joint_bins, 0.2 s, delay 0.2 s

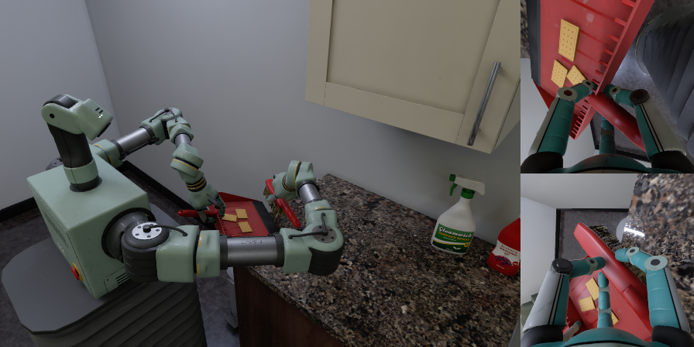R joints 83 45 -82 99 -101 60 -31, 579 -97 114, 29 63 -72, -30 -66 -69, 24, tips 0 -12 141, 23 8 145, -23 6 145. L joints 95 11 -91 131 -135 108 -68, 353 -18 89, 23 -8 -97, -87 -46 -17, 1, tips 0 3 145, 11 -8 145, -7 -3 146. Torso joints 389. Camera -151 -753 810, 60 60 -53, 70 -71 -2

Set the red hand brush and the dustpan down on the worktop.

127 135 129 114 134 130 114 17 128 127 128 129 129 128 126 129 129 125 124 125 114 123 116 114 74 128 128 128 128 128 128 128 128 128 128
